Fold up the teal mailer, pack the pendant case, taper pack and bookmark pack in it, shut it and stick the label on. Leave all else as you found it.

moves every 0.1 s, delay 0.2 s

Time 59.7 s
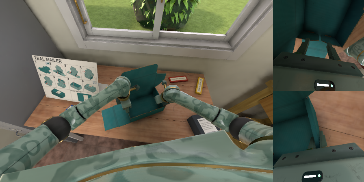C556 R544660337487593535594500534009e604596271 L489647318501600500535500406059e433594271 E490556

R500503501
R500506501
R501510501
R501514501500500501507
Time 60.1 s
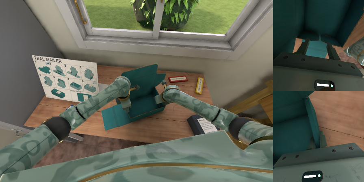C556 R544661338487593535594500534009e604596271 L489647318501600500535500406059e433594271 E490556

R501517500499500501507
R501517500
hold
R501512500
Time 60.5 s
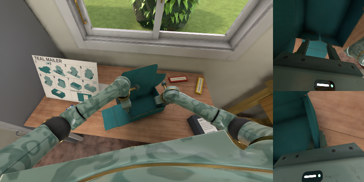C556 R544663338487592536594500534010e603597271 L489647319501600500535500406059e434594272 E490556

hold
hold
R500507500500501500490 L500503496
R500504500 L498496494499500501460
R499503500 L486489489501496500460
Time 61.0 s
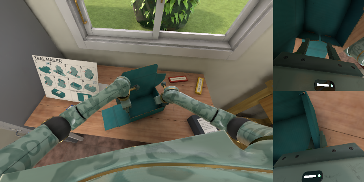C556 R544664338487593535594500534010e603597271 L489647319501600500535500406059e434594272 E490556

L473485486503491500460
L470491485504483498478
R500503499501500501500 L472498488506476497500e472507474
L473503490507472497500e476509471
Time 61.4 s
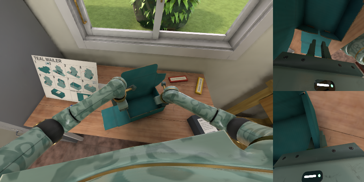C556 R544663338488593535594500534009e602597271 L483643314501600502541501409018e426594268 E490556

L473505490507471497500e477507470
L474505489506472497500e479506470
L474504489507472497500
L474506489507472497500
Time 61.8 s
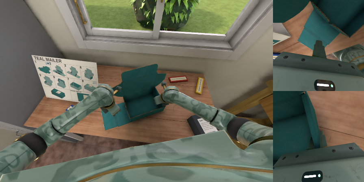C556 R544663338488593535594500534009e603597270 L471643309503599512573506432000e414597256 E490556

L474507489507472497500
L475508489507473497500
L476510490507472497500
L478514491507472497500
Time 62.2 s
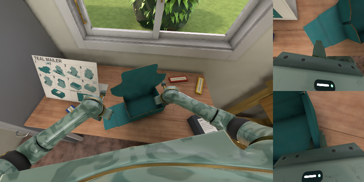C556 R544663338488593535594500534009e603597270 L460645305501597523595507468000e407599243 E490556

L480517493507472497500
L482519495507472497500
L485519496506474497500
L492512497504484498500
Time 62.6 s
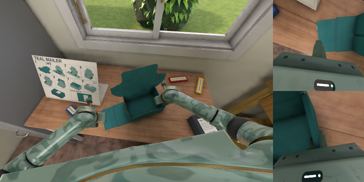C556 R544663338488593535594500534009e603597271 L450651301494595532599503510000e404600231 E490556

L497504499
hold
hold
L501514501
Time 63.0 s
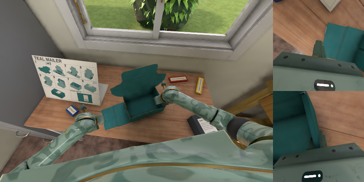C556 R544663338488593534594500534009e603597271 L446656300489593535594498535000e406602225 E490556

L502526501
L503523501
L504512501
L507504503
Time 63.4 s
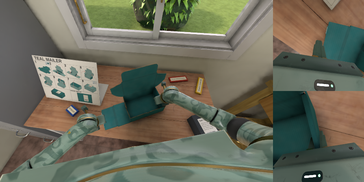C556 R544663338488593535594500534009e603597270 L446662300488593535594499535000e407603225 E490556

L509501504e505502506
L508501504
L505501502
hold
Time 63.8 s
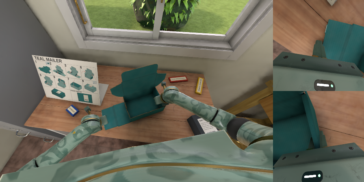C556 R544664338488593535594500534009e603597271 L448665301488593535594499535000e409604227 E490556

hold
L502501501
L504501502
hold
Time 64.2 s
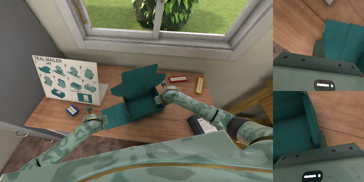C556 R544664338488593534594500534009e603597271 L449665301488593535594499534000e410604227 E490556

hold
L504495501
R499503500 L504488502
L506479502
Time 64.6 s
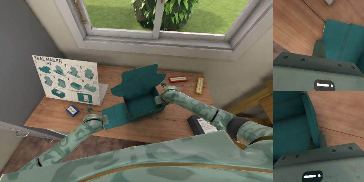C556 R544664338488593534594500534009e603597271 L450665302488593535594500535000e410604228 E490556

L509473502
L511474503
L513477504
L516480506e510504509
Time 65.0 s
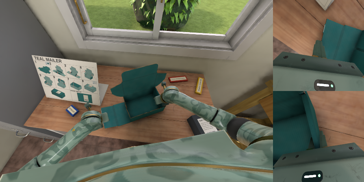C556 R544664338488593535594500534009e603597271 L451656302488593535594499535000e411604228 E490556

L518484507
L522493508
L525502508
L524509508
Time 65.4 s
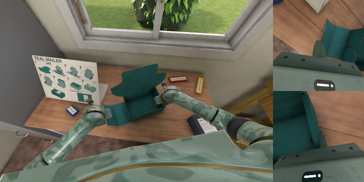C556 R544664338488593535594500533009e603597271 L457648304488593535594499535000e415606231 E490556

L520509507500501500518
L516497506
R498503499501500501500 L513487504500500500538
L514481505
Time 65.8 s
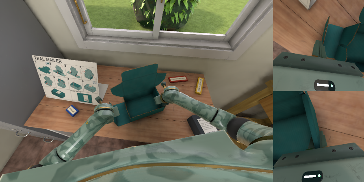C556 R544664338488593534594500534009e602597271 L466650308488593535594499534014e423609235 E490556

L516480506500500500520e518502509
L519482507e519501511
L522487508500500500519
L523493508
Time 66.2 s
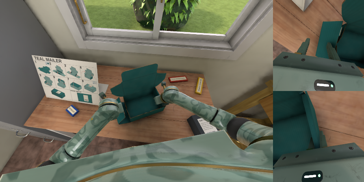C556 R544664338488593534594500534009e603597271 L472643310488593535594499534057e431610238 E490556

L524499508500500500508
L526505509
L526509510
L519511507
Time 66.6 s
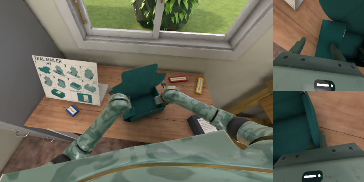C556 R544664338488593534594500534009e602597271 L482641313488593535594499534084e440610242 E490556

L512512504501500499494
L506514502e496498506
L504515502500501500482
L503515502
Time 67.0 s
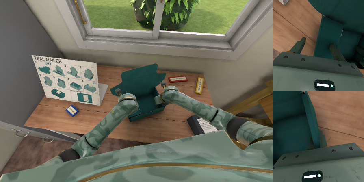C556 R544664338488593534594500534009e602597271 L490646316488593536594498535078e446609246 E490556

L503515502499500500485
R499503500 L503517502
L502520502500500500490
L502519502
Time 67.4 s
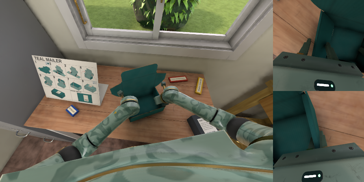C556 R544664338488593534594500534009e602597271 L492652317488593535594499534050e445608248 E490556

L501517502500500500497
L500512502
L498506501500500500487
L496502499
